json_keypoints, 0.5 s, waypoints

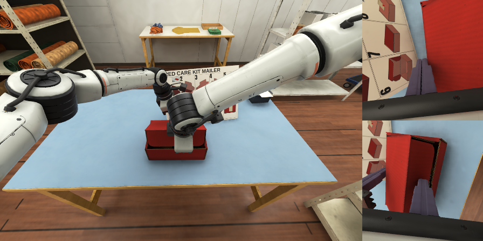R 450 -5 155, 40 1 -91, -91 -2 -41, 0. L 626 21 90, 12 -26 -96, -99 -4 -11, 0. Base. Head 0 46. Camera 150 0 567, 70 0 -72, 0 -100 0
{"right": {"points": [401.2, -6.1, 264.9, 458.9, -4.7, 159.2, 440.6, -5.1, 151.1]}, "left": {"points": [612.1, 51.5, 204.7, 616.3, 20.3, 88.5, 636.3, 21.1, 90.7]}, "base": [0.0, 0.0, 0.000], "head": [-0.002, 0.798]}

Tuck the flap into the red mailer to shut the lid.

{"right": {"points": [399.4, -5.0, 249.1, 460.3, -3.7, 145.0, 439.2, -4.2, 135.3]}, "left": {"points": [611.4, 51.6, 203.2, 612.1, 20.2, 86.7, 637.3, 21.3, 89.3]}}
